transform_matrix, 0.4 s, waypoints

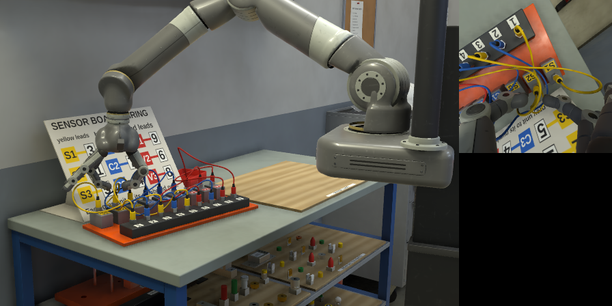R 710 102 98, 4 3 -100, 82 57 5, 24, tips 0 -25 158, 30 124 157, 0 23 160, -30 122 159. Base. Camera -159 1385 506, 38 -90 -20, -92 -39 1
matrix: -0.575 0.817 0.044 0.710 0.818 0.574 0.029 0.102 -0.001 0.053 -0.999 0.098; gripper: 0.024; thumb: 0.000 -0.025 0.158; index: 0.030 0.124 0.157; middle: 0.000 0.023 0.160; ring: -0.030 0.122 0.159
base: 0.000 0.000 0.000

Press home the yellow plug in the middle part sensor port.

matrix: -0.575 0.817 0.047 0.714 0.818 0.575 0.030 0.105 -0.003 0.056 -0.998 0.072; gripper: 0.025; middle: 0.000 0.023 0.161; ring: -0.030 0.126 0.156
